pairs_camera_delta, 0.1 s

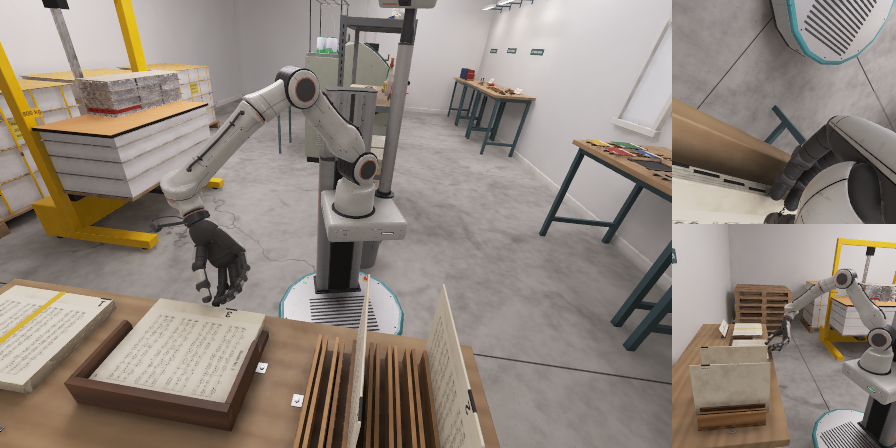R -301 179 745, 19 78 -59, 50 44 75, 14, tips 21 49 177, 30 85 178, 5 84 178, -18 85 173, -39 87 155. Camera 616, 5 -86 -51

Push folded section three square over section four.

position x=+1 y=-5 z=-1 rotation rx=-0.2 ry=+0.7 rz=-0.2 grip=-1 thumb thumb_x=+0 thumb_y=+0 thumb_z=+0 index index_x=+0 index_y=-1 index_z=+0 ring ring_x=+0 ring_y=+0 ring_z=+0 little little_x=+0 little_y=+0 little_z=+0
